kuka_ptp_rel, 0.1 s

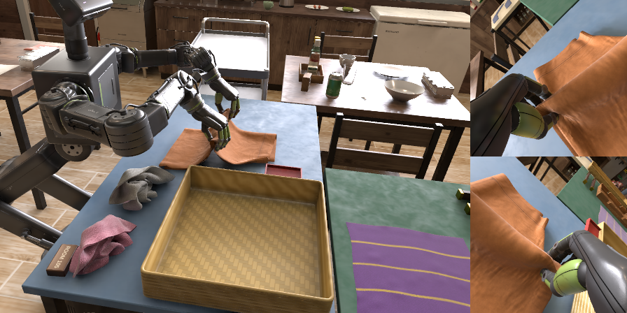R joints 102 44 -91 123 63 -86 83, 459 -131 81, 1 0 -100, 100 -4 1, 3, tips 17 44 121, 20 62 125, 5 62 125, -13 57 122, -28 58 110. L joints 85 35 -73 113 59 -87 60, 490 76 80, -1 1 -100, -97 24 1, 2, tips 19 -42 122, 28 -59 126, 4 -60 125, -13 -56 123, -28 -56 110. Torso joints 242. Base. Camera 494 -1165 667, 3 85 -52, 100 0 5

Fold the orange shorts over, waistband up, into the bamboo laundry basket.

R: PTP_REL {A1 1.14, A2 -0.08, A3 1.12, A4 -0.63, A5 1.75, A6 -0.89, A7 -0.96}
R: GRIP(0.4)
L: PTP_REL {A1 1.33, A2 -0.53, A3 0.90, A4 -0.74, A5 1.42, A6 -1.14, A7 -0.47}
L: GRIP(0.0)
L: SET_middle({middle_x -0.7, middle_y 0.9, middle_z 0.1})
L: SET_ring({ring_x -0.2, ring_y 1.0, ring_z -0.5})
